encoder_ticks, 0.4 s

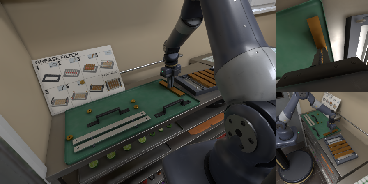R joints 2 50 77 0 54 -21, 572 -20 30, 0 0 -100, 32 -95 0, 7. Torso joints 532. Base. Camera -65 244 417, 85 -9 -52, -17 -98 -10
2075,2612,2921,2049,2657,1808,7,532,0,0,2048

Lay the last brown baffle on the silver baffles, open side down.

2072,2603,2923,2048,2664,1810,37,532,0,0,2048
